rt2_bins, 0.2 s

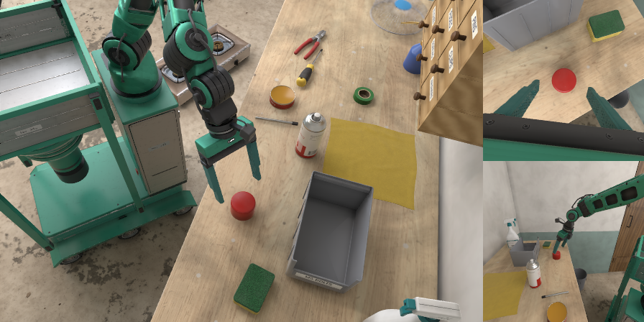R 337 -681 91, 5 -37 -93, -99 -15 0, 102. Camera 113 -1061 880, 28 47 -84, 88 -46 4

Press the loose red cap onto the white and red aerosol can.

0 129 122 112 128 128 128 52
